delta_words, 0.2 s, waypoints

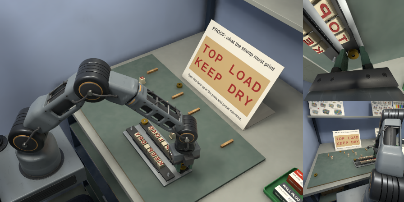R 108 1014 745, 0 100 1, 95 0 31, 34. Base. Camera 1070, 0 69 73, 100 0 0

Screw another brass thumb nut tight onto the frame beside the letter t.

R right 0 ccw 26 tipright 1 B500500500
